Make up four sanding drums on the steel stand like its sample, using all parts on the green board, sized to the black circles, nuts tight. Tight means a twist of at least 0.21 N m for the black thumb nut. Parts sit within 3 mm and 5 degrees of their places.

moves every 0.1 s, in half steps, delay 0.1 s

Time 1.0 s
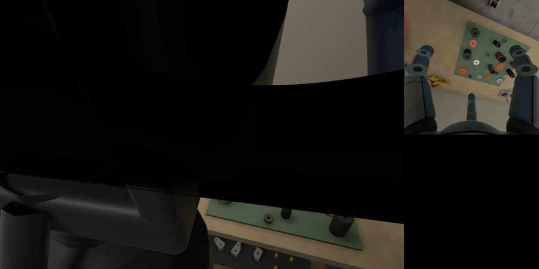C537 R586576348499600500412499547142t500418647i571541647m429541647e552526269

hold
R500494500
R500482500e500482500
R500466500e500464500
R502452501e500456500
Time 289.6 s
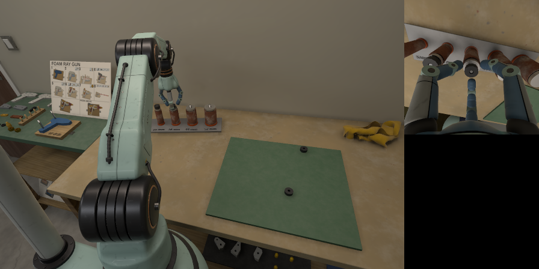C537 R452633486500600500595500468039t500473647i524514647m476514646e454547402

R500500500500392500500
R500500500500396500500
R500500500500394500500
R500500500498394499500
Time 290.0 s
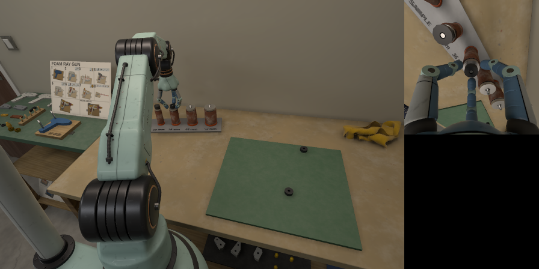C537 R452633486500600500589500546039t500473647i524514647m476514646e454547402

R500500500498394499500
R500500500500394500500
R500500500500392500500
R500500500500394500500
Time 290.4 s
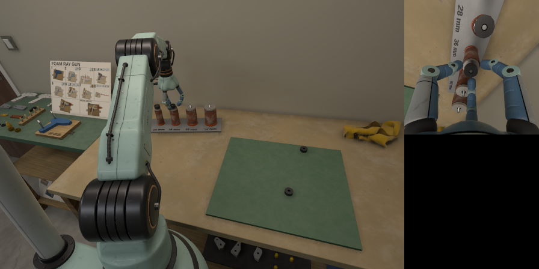C537 R452633486500600500528500596039t500473647i524514647m476514646e454547402

R500500500500396500500
R500500500500396500500
R500500500499394497500
R500500500499394497500
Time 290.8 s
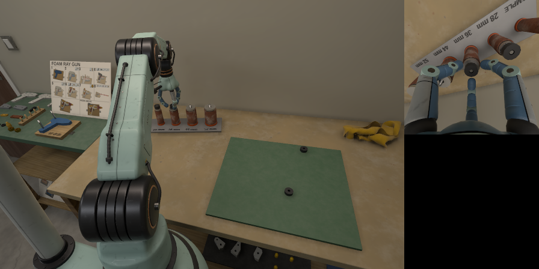C537 R452633486499600500450500586039t500473647i524514647m476514646e454547402

R500500500500394500500
R500500500500396500500
R500498500498392499500
R500500500498392499500
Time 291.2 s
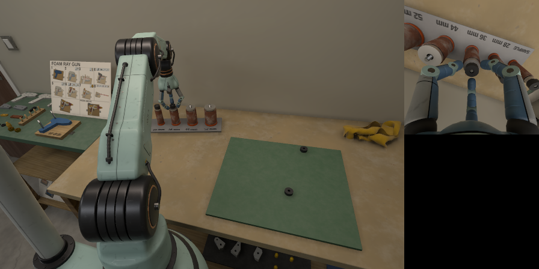C537 R452633486500600500403500524039t500473647i524514647m476514646e454547402

R500500500500394500500
R500500500500394500500
R500500500500404500500
R500500500500438500500
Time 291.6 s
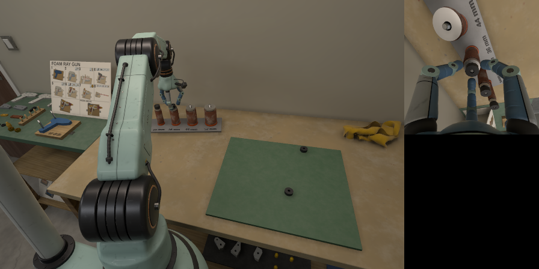C537 R452633486500600500416500446039t500473647i524514647m476514646e454547402

R500500500
hold
hold
Rt500505500i495497500m503498501
hold
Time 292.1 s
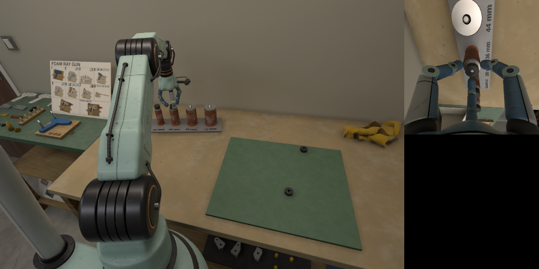C537 R452633486500600500433500425039t500473647i524514647m476514646e454547402

R500500500500502500500t500505500i495497500m504498500
Rt500505500i495497500m505497500
R500500500500504500500t500505500i495497500m505497500
R500500500500506500500t500505500i499500500m505497500
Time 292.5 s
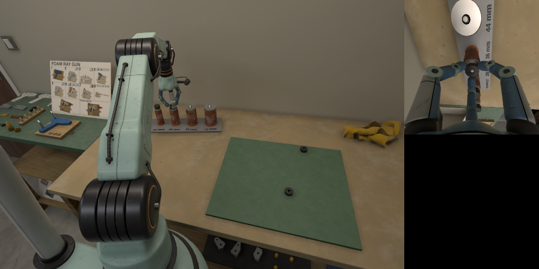C537 R452633486500600500433500426028t500479647i519511647m480512647e454547402

R500500500500508500500t500500499m505497500
R500500500500514500500t500505498i493496497m505497497
R500500500500526500500t500513494i481490490m515491491
R500500500500540500500t500518491i475487485m521487486
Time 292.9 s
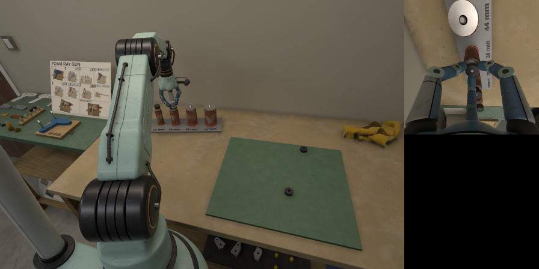C537 R452633486500600500428500431024t500481647i519510647m484510647e454547402

R500500500500566500500i476488486
R499500502500592500500t500516492
R499498502500604500500t500517492i476488486m521486487
R499498502502606501500t500519490i473487483m523485484
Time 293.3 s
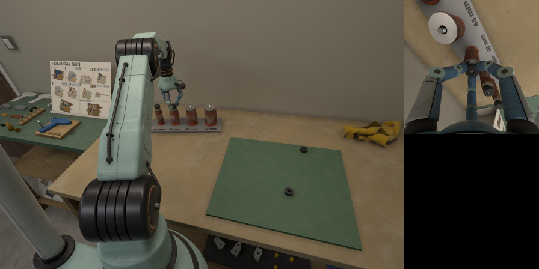C537 R452633486500600500404500474021t500483646i517508647m485510646e454547402

R499498502502606501500t500521489i470486481m526483482
R499498502500604500500t500523488i469486480m526483481
R499498502500604500500
R499498502502604501500
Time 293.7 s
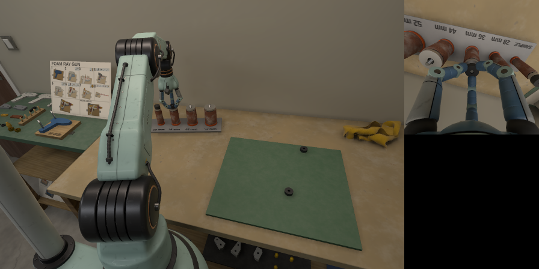C537 R452633485500600500414500551020t500483646i517507646m485509646e454547402

R499498502502606501500
R501498503502608501500
R501498503500606500500
R501498503500606500500
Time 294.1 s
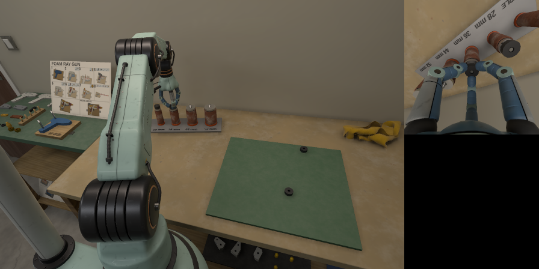C537 R452633485500600500477500597020t500482646i517507646m485509646e454547402

R501498503502606501500t500523487i470488480
R501498503503606499500
R501498503503606499500
R501498503502604501500
